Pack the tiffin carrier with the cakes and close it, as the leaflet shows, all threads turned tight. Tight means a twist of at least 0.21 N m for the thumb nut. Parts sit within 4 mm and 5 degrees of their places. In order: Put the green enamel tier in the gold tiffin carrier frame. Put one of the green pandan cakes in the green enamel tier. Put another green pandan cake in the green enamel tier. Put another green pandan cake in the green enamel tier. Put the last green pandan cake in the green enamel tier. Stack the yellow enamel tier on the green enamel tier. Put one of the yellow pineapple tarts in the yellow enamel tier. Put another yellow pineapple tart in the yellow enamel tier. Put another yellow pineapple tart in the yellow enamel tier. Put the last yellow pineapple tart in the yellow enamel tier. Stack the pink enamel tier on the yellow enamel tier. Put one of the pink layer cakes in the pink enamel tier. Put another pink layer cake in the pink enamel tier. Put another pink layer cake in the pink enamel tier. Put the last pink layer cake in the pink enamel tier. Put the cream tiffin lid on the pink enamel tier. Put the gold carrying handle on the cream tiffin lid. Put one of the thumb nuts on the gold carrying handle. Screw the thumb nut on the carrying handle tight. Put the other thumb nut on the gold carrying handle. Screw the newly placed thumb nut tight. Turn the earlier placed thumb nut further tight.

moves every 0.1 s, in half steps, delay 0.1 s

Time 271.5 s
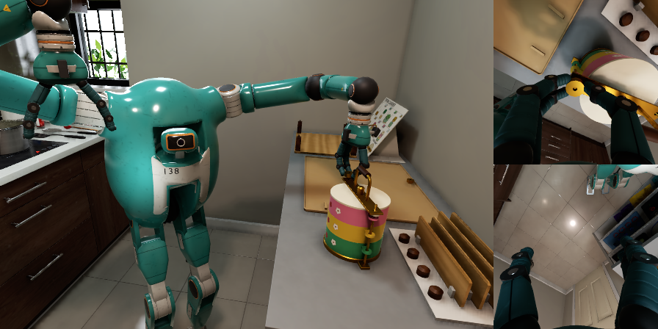C519 R411536405500600501582500557126t500425646i512574647m488574647e343510406 L578578457500600500536500407017t500519644i512485646m488483646e563527530

L496498502500500500500t500480492i500512495m500514495
hold
hold
L497496501500496500500t500490496i500506498m500507498
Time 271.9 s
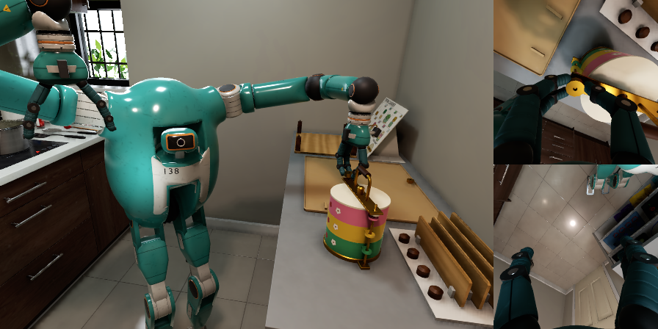C519 R411536405500600501582500557126t500425646i512574647m488574647e343510406 L578578457500600500535500406018t500519645i512485646m488483646e563527530

L497496501500490500500t500500499i500501500m500501500
L497496501500478500500t500502500i500499500m500499500
L497496501500464500500t500502500i500497500m500497500
L497498501502434501500t500502500i500496500m500497500
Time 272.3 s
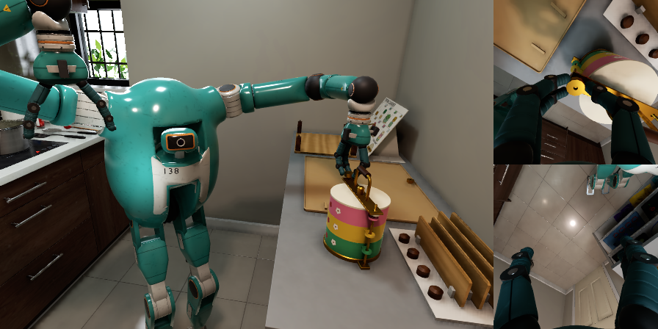C519 R411536405500600501582500557126t500425646i512574647m488574647e343510406 L577577457500600499546499411021t500521645i512484646m488482646e563527530

L500500500502406501500
L500500500500396500500t500502500
L500500500500392500500t500501500i500497500m500498500
L500500500500392500500i500497500m500498500
